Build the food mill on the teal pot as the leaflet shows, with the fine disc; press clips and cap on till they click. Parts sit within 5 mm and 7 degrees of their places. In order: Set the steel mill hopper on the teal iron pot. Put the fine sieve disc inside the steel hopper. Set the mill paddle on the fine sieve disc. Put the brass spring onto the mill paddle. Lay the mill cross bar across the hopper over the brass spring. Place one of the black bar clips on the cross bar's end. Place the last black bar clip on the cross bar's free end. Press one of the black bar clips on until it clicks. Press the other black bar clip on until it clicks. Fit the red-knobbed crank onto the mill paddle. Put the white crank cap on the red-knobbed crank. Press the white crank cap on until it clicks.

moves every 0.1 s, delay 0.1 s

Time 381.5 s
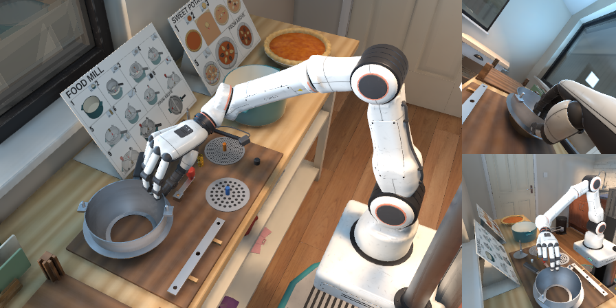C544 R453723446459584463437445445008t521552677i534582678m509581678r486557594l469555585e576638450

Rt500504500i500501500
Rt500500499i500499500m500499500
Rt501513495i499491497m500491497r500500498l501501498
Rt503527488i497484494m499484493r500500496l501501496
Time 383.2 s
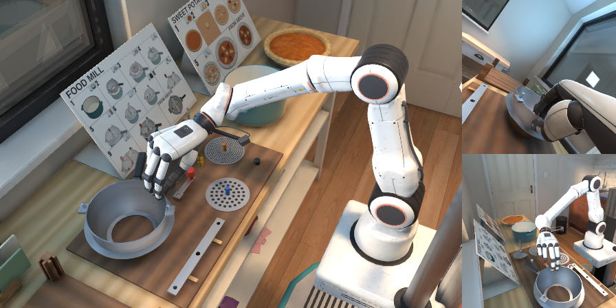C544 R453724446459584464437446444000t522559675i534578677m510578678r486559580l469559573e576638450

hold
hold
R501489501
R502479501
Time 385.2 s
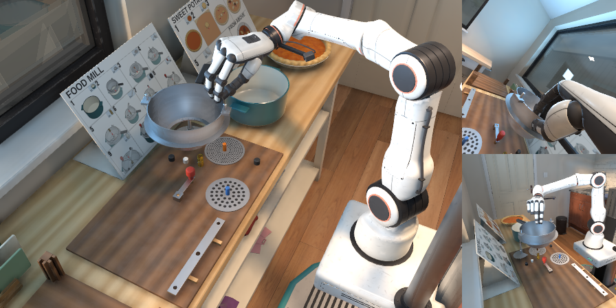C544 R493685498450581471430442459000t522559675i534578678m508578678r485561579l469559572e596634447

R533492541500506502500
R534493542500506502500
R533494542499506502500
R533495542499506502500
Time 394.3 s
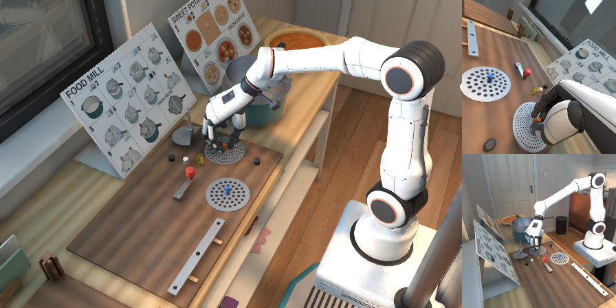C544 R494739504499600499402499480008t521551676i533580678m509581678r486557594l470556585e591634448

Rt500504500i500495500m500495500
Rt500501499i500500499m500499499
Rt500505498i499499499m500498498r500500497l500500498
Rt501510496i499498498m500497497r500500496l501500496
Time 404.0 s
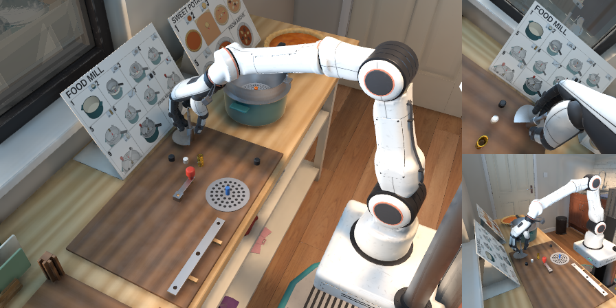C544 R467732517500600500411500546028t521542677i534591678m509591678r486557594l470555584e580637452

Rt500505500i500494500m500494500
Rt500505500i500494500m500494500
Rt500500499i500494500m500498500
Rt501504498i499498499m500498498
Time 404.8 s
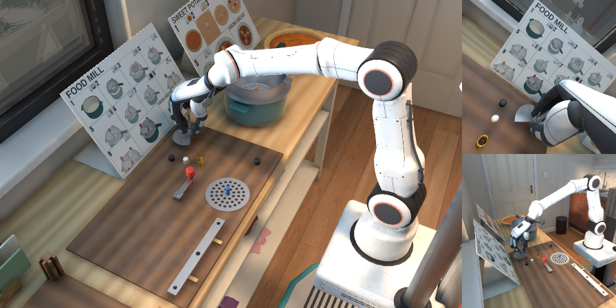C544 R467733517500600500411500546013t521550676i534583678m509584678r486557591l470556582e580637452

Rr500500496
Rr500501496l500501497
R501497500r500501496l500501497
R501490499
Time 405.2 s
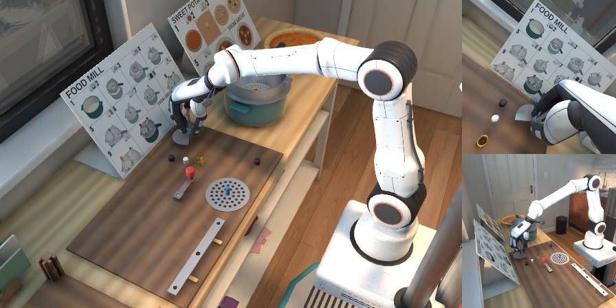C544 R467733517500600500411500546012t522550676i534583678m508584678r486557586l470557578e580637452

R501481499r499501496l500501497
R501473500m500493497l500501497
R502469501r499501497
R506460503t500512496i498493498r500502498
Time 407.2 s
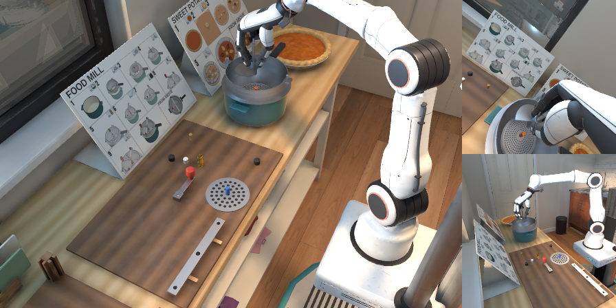C544 R517699555498600500411498546011t521551676i534583678m508584678r486561580l469559573e594635452

R503521501
R501510499501500500500
hold
hold
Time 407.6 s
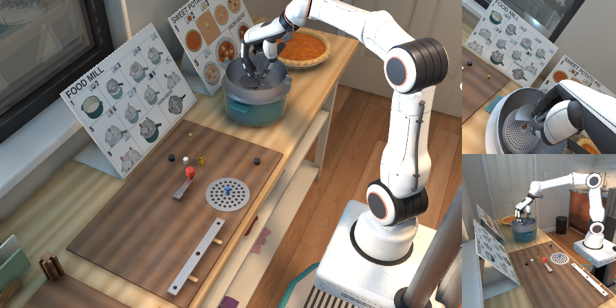C544 R519710557498600500411498546011t521551676i534583678m508584678r486561580l469559573e594635453

hold
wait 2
R500500499500499500500
R500501499500497501500
R500502499500496502500
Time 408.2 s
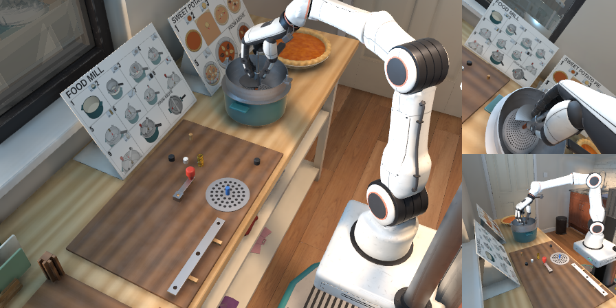C544 R519710557498600500411498546011t521551676i534583678m508584678r486561580l469559573e594635453

R500502499500496502500
R500502498500496502500
R500502498500497501500
R501502499500498501500
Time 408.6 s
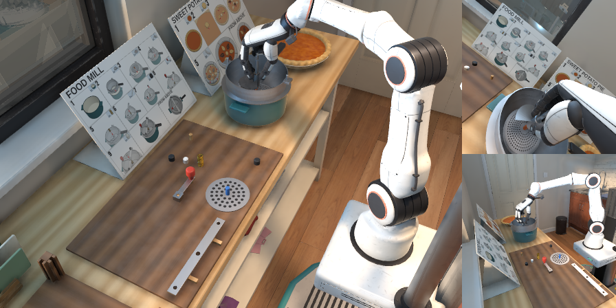C544 R519711556496600500408496540011t521551676i534583678m508584678r486561580l469559573e594635454

R501502499t499515495
R501502499
R500503499
R500503500
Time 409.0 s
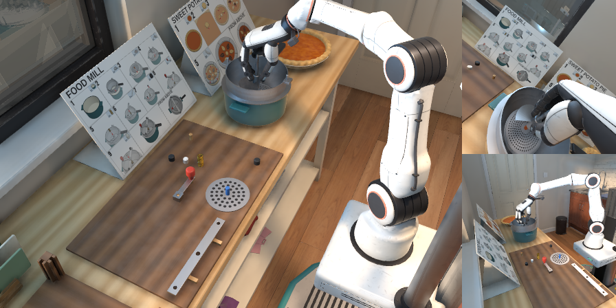C544 R519712556495600500408495538011t521551676i534583678m508584678r486561580l469559573e594635454

R501504500
R501504500
R501504499
R500504499
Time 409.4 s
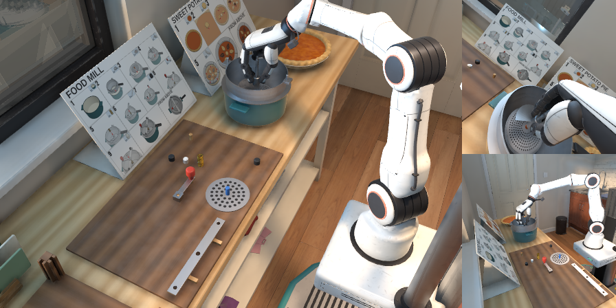C544 R519715556495600500408495538011t521551676i534583678m508584678r486561580l469559573e594635455

R500504500
R500504500
R501504499
R501504499
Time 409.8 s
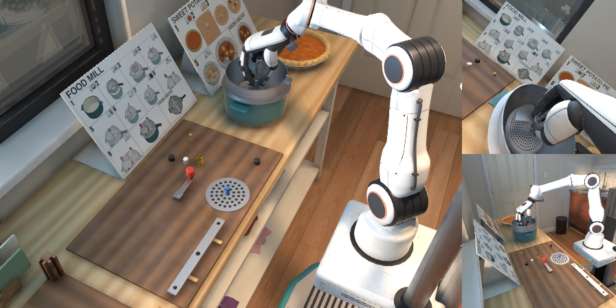C544 R519717557495600500408495538011t521551676i534583678m508584678r486561580l469559573e594635455

R501504499
R500503500
R500502500
hold
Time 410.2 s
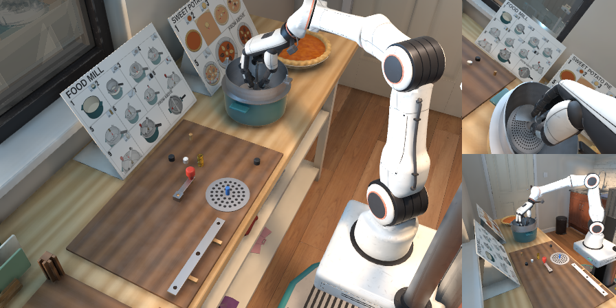C544 R519719557495600500408495539011t521551676i534583678m508584678r486561580l469559573e594635456

R501500499
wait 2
Rt500508498i499496499m500495498
Rt501500500i500499500m500499500
Rt500499500i500501500m500501500
Rt500499500i500502500m500502500
Rt500498500i500502500m500502500
Ri500502500m500502500
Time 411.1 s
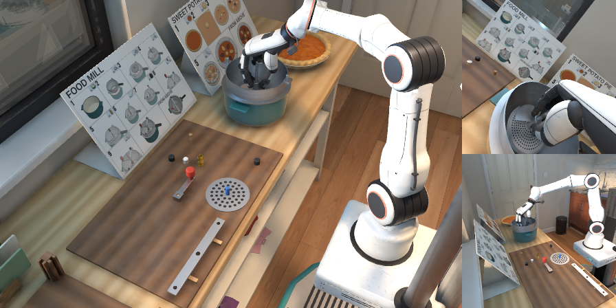C544 R519719556495600500408495539015t521549676i534584678m508586678r486561580l469559573e594635456

hold
Rt500499500r500499501l500499501
R500494499t500496500i500503500m500503500r500500505l500499502
R500486499r500498505l501497508
R501477499r500498510l500499506
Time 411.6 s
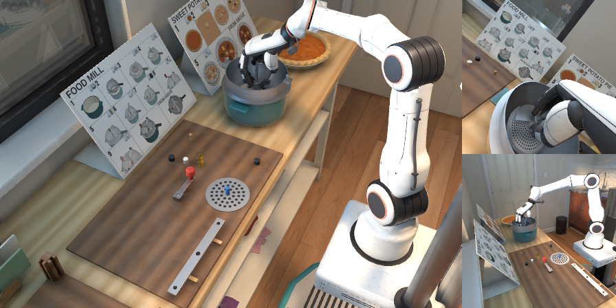C544 R519719556495600500408495539020t521546676i534587678m508588678r486560582l469558574e594635455

R501471500i499501500l500499503
R500470500r500499507l501500502
R500469499i500501500l501500502
R500469498l501500502
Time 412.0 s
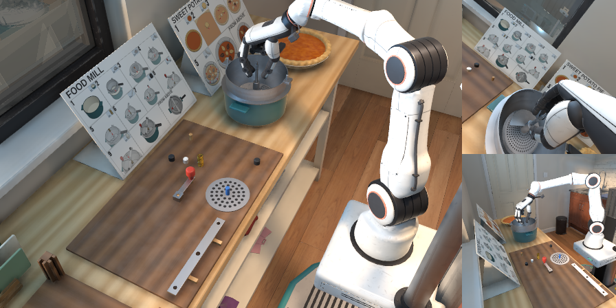C544 R519707557495600500408495538025t521544676i533589678m508590678r486557592l469556580e594635454

R500467498l500500503
R495470491
R488477480500499499500
R480485468500498499500l501499501
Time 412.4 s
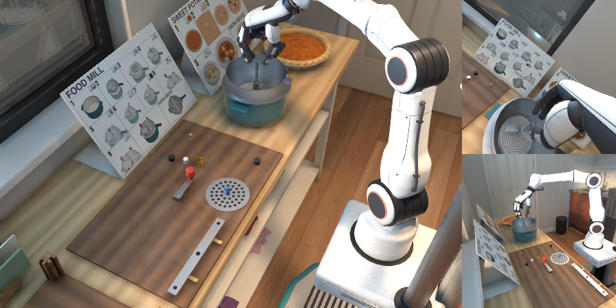C544 R518694555495600500408495538026t521543676i534590678m508590678r486557594l469556583e595635452

R475494459500497500500
R472502455500497500500
R472508455500496499500
R473512456499495499500
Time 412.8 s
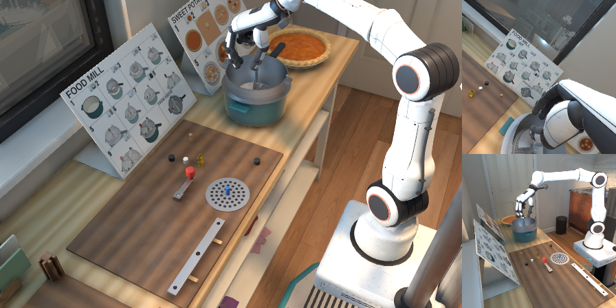C544 R508691539496600501406496535026t521543676i534590678m508590678r486557594l470555584e597633444

R473514457499495500500
R473516457500494500500
R474518457500494500500
R474521459499494500500
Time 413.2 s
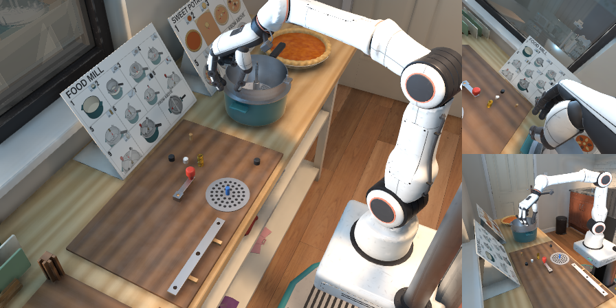C544 R496698520498600500404498528026t521543676i534590678m508590678r486557594l470555584e599633439

R474524459499494500500
R476526461499495500500
R477528462500496500500
R478531465500496500500
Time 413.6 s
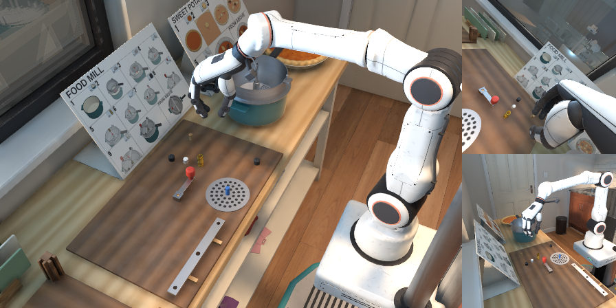C544 R485708502500600500402500520026t521543676i534590678m508590678r486557594l470555584e599633438

R482534471499497500500
R487531480499498501500
R493525489
R498515496500499501500
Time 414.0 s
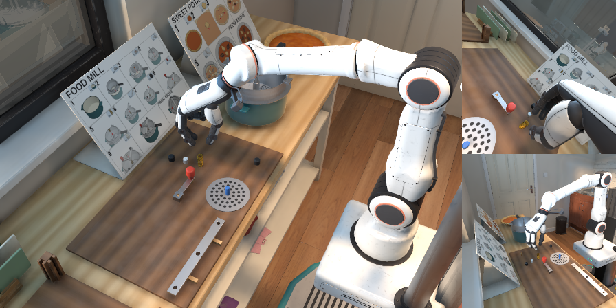C544 R476722490501600500401501515026t521543676i534590678m508590678r486557594l470555584e596633440

R501507499
hold
R501499501
hold
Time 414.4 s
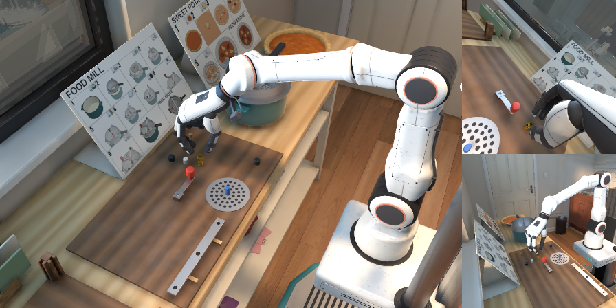C544 R476726488500600501401500514026t521543676i534590678m508590678r486557594l470555584e596633440

hold
R502505501499500500500
R502511501
R502517502
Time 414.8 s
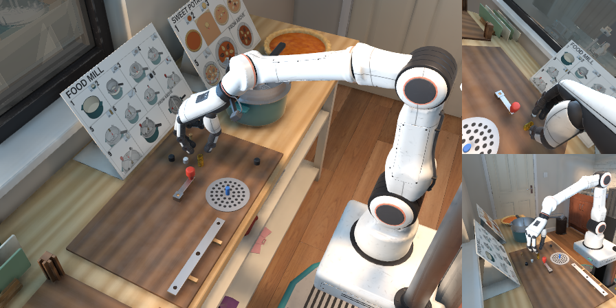C544 R476726489500600500401500514026t521543676i534590678m508590678r486557594l470555584e595633440

R502519501
R501516500
R501510500t500502500i500497500m500496499
R501505500t500504500i500495500m500494499
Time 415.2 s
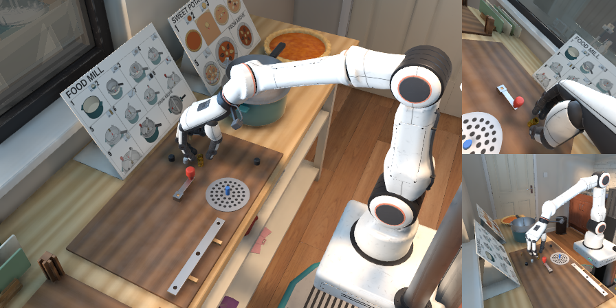C544 R476734489500600499401500514026t521543676i534590678m508590678r486557594l470555584e593634442

R501502500t500504500i500495500
Rt500504500i500495500m500496500
Rt500504500i500495500m500496500
Rt500504500i500495500m500496500
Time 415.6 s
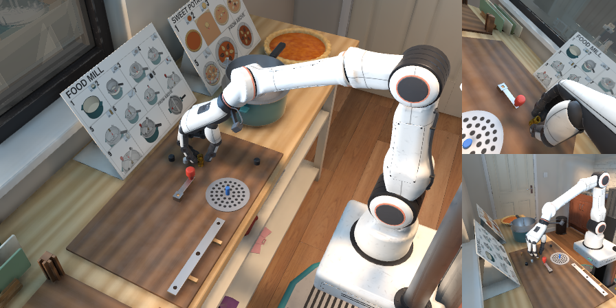C544 R476736489500600500401500514015t521548676i534584678m508584677r486557594l470555584e593634442

Rt500504500i500494500m500496500
Rt500499500i500499500m500501500
Rt501505499i499497499m500498499r500500499l500500499
R501500500t501511497i498495498m500496498r500500496l500500497
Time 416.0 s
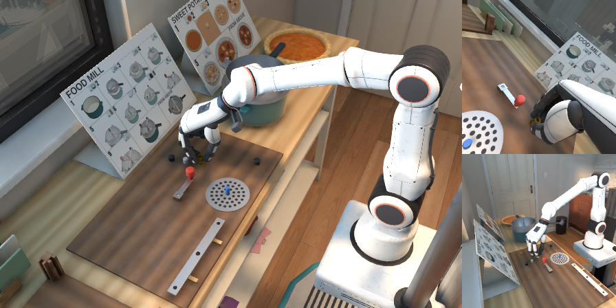C544 R476736489500600500401500514009t521550677i534580679m508581678r486557594l470555584e593634442

Rt501513496i498494498m500495498l501501496
Rt501509497i499495498m500496498r500500496l501501496
Rt501510497i499493498m500494498r500500496l501501496
R501498500r500500496
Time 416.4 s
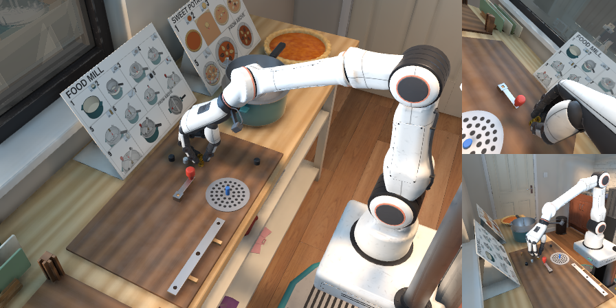C544 R476736489500600500401500514007t521552676i534580678m509581677r486557589l470556580e593634442

R501491500r499501496l500501497
R501482501t501511497r499501496l500501497
R504472505r500501496l500501497
R508465511t501512496r500501496l500501497
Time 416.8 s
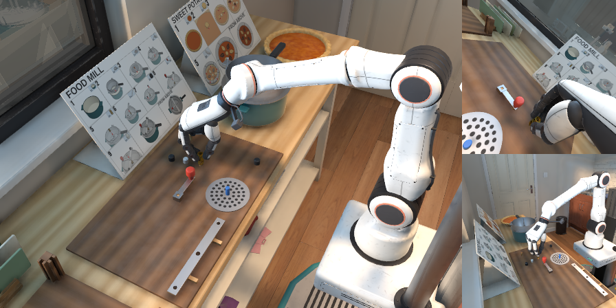C544 R476732489500600500401500514007t521552676i534579678m509580678r486557584l470558576e594634441

R513461520500502500500t501513496i498493497m500494497
R518462528500503500500t502514496i498492497m500493497r499502498l500501498
R521465533500504499500
R523467536500505499500r499502499
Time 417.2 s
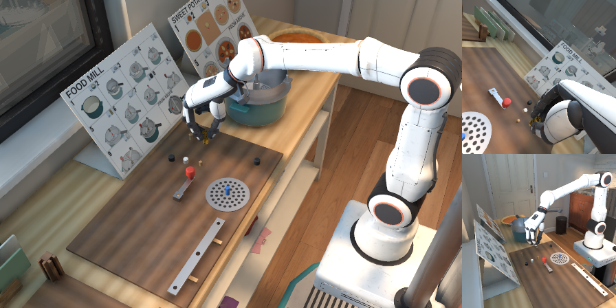C544 R481717497499600500401499517006t521552676i534579678m509580678r486559580l469559573e598633439

R524469538500506499500m499493497r500502499
R524472538500507499500
R525473540500508499500
R526475540500509499500
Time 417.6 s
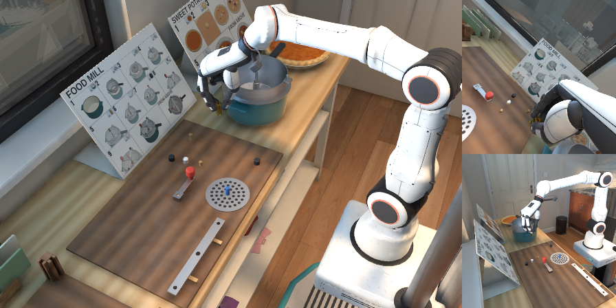C544 R491703513500600500403500525006t522552676i534579678m509580678r486561579l469559572e599633439

R526476540500509499500
R526477541501508499500
R526479541501507499500
R527481542501507499500
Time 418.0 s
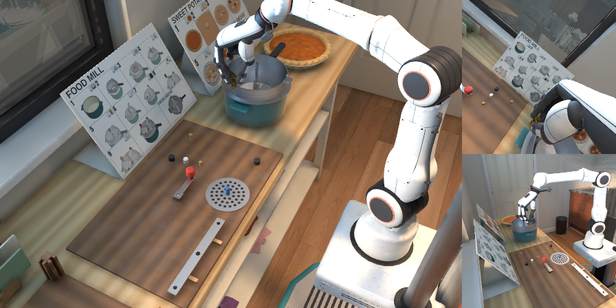C544 R502692530500600499407500537006t522552676i534579678m509580677r486561579l469559572e598633442

R527483543501506500500
R527486542500505500500
R524493537500504499500
R520500531
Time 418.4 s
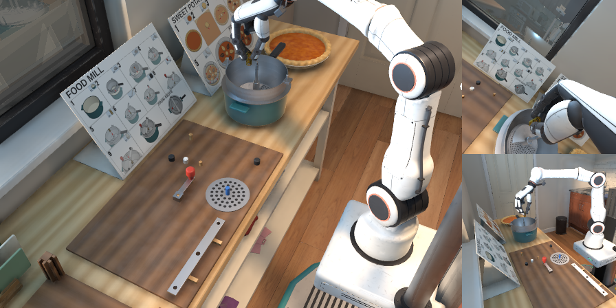C544 R513685548499600499411500545006t522552676i534579678m509580677r486561579l469559572e595634449

R512507519501501499500
R506511508
R502508501
hold
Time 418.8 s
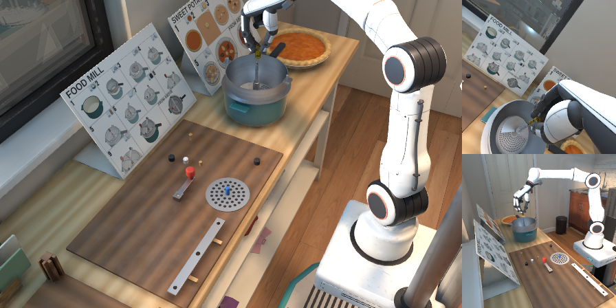C544 R519687557500600499412501547006t522552676i534579678m509580677r486561579l469559572e594635454

hold
hold
hold
hold
hold
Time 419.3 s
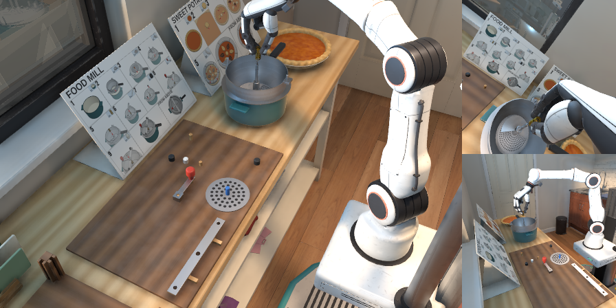C544 R519688557500600500412500547006t522552676i534579678m509580677r486561579l469559572e594635454

R500499499
Rt501514495
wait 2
R500500498501500501500
R500502497501500502500
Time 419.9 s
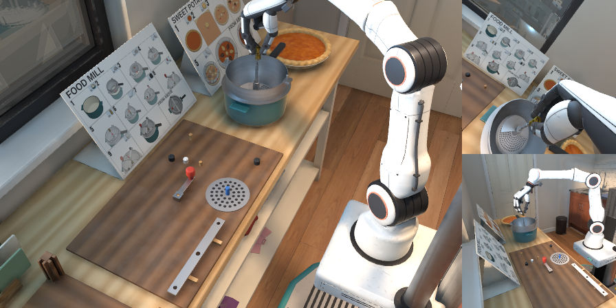C544 R519688557500600500412500547006t521552676i534579678m509580677r486561579l469559572e594635454

R500503497501500502500
R500504498
R500503499
R501502499
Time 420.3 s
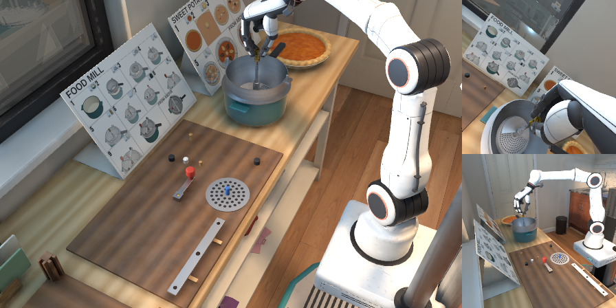C544 R519690556498600501412498547006t521552676i534579678m509580677r486561579l469559572e595635452

R501503499
R501504499
R500504500
R500504500
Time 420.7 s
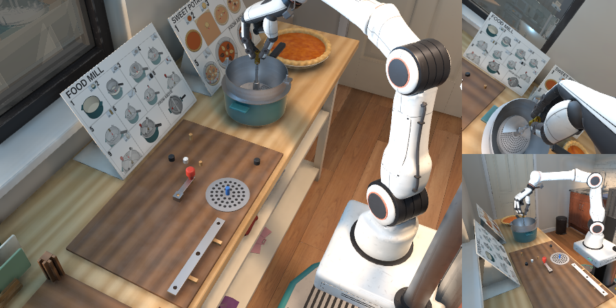C544 R519692556498600501412498547006t521552676i534579678m509580677r486561579l469559572e595635451

R500505499
R501505499
R501505499
R501505499
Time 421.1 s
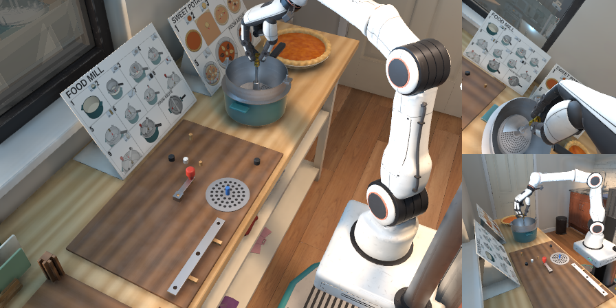C544 R519694556498600501412498547006t521552676i534579678m509580677r486561579l469559572e595635451

R500504499
R500504500
R501505500
R501506499
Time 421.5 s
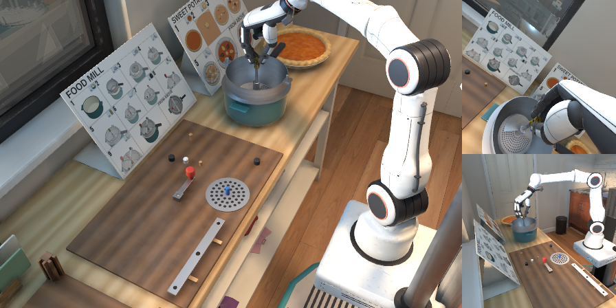C544 R519696556498600501412498547006t521552676i534579678m509580677r486561579l469559572e595635451

R501505499
R500504499
R500505500
R500505499
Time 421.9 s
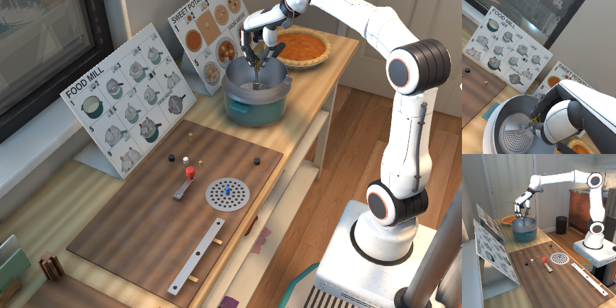C544 R519699556498600501412498547006t521552676i534579678m509580677r486561579l469559572e595634451

R501505499
R501505499
R501505500
R500505500
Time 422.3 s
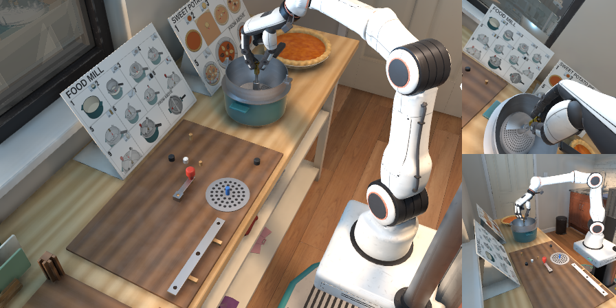C544 R519702556498600501412498547006t521552676i534579678m509580677r486561579l469559572e595635451

R500505499t500513496
R500505499
R501505499
R501505500
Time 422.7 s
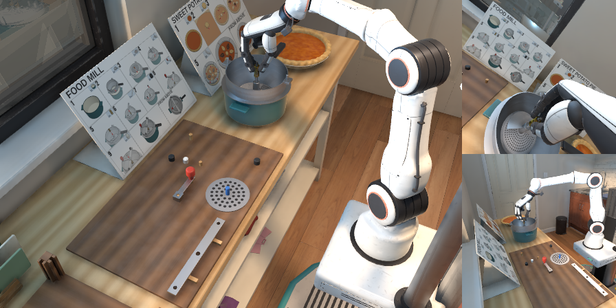C544 R519704556498600501412498547006t521552676i534579678m509580678r486561579l469559572e595635451

R501504500
R500505499
R500505499
R501505499
